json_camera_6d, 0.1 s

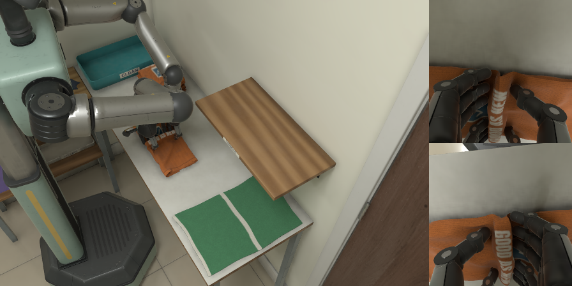R -258 0 1724, 5 59 80, -52 -67 53, 30, tips 0 -23 145, 23 23 146, 0 25 146, -23 23 147. L -173 -42 1759, -5 65 76, 53 66 -53, 29, tips 0 23 145, 23 -22 147, 0 -23 146, -23 -26 146. Base. Camera 2130, 1 -62 -78
{"right": {"position": [-0.258, 0.000, 1.724], "rotation": [-0.854, 0.444, -0.272, -0.518, -0.673, 0.528], "gripper": 0.030, "thumb": [0.000, -0.023, 0.145], "index": [0.023, 0.023, 0.146], "middle": [0.000, 0.025, 0.146], "ring": [-0.023, 0.023, 0.147]}, "left": {"position": [-0.173, -0.042, 1.759], "rotation": [0.847, -0.374, 0.377, 0.529, 0.664, -0.529], "gripper": 0.029, "thumb": [0.000, 0.023, 0.145], "index": [0.023, -0.022, 0.147], "middle": [0.000, -0.023, 0.146], "ring": [-0.023, -0.026, 0.146]}, "base": [0.000, 0.000, 0.000]}

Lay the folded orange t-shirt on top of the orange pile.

{"right": {"position": [-0.257, 0.004, 1.723], "rotation": [-0.854, 0.444, -0.273, -0.518, -0.669, 0.533], "gripper": 0.022, "thumb": [0.000, -0.018, 0.145], "index": [0.023, 0.018, 0.146], "middle": [0.000, 0.021, 0.146], "ring": [-0.023, 0.018, 0.147]}, "left": {"position": [-0.171, -0.038, 1.758], "rotation": [0.847, -0.374, 0.378, 0.529, 0.664, -0.529], "gripper": 0.021, "thumb": [0.000, 0.019, 0.145], "index": [0.023, -0.017, 0.147], "middle": [0.000, -0.019, 0.146], "ring": [-0.023, -0.022, 0.146]}, "base": [0.000, 0.000, 0.000]}
